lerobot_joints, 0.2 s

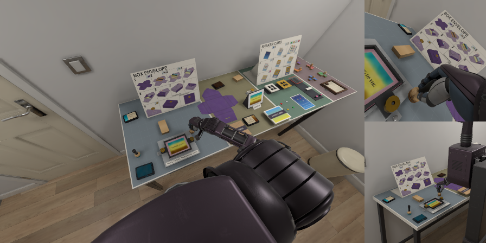R joints -12 46 -16 110 22 -42 26, 402 -263 69, 9 2 -100, 99 13 9, 7, tips 12 27 104, 20 46 106, 5 47 105, -9 36 47, -18 35 42. Torso joints 865. Base. Head -29 57. Camera 111 -36 712, 47 -26 -84, -48 -88 0
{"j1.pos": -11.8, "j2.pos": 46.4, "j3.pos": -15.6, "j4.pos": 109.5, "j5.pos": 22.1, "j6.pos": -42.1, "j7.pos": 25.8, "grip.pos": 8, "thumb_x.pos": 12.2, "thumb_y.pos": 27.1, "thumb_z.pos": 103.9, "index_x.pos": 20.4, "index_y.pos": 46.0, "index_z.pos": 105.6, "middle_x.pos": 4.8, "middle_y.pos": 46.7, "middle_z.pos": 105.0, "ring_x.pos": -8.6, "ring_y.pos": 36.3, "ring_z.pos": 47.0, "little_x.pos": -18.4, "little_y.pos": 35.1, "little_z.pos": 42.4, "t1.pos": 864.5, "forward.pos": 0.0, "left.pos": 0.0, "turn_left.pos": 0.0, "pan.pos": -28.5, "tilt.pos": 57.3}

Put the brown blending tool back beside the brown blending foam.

{"j1.pos": -16.0, "j2.pos": 51.1, "j3.pos": -11.7, "j4.pos": 104.6, "j5.pos": 26.3, "j6.pos": -34.8, "j7.pos": 26.2, "grip.pos": 0, "thumb_x.pos": 14.4, "thumb_y.pos": 38.3, "thumb_z.pos": 100.6, "index_x.pos": 18.1, "index_y.pos": 37.2, "index_z.pos": 102.0, "middle_x.pos": 4.6, "middle_y.pos": 43.3, "middle_z.pos": 103.6, "ring_x.pos": -9.0, "ring_y.pos": 35.8, "ring_z.pos": 46.6, "little_x.pos": -18.1, "little_y.pos": 35.1, "little_z.pos": 42.4, "t1.pos": 864.5, "forward.pos": 0.0, "left.pos": 0.1, "turn_left.pos": 0.0, "pan.pos": -28.5, "tilt.pos": 57.3}
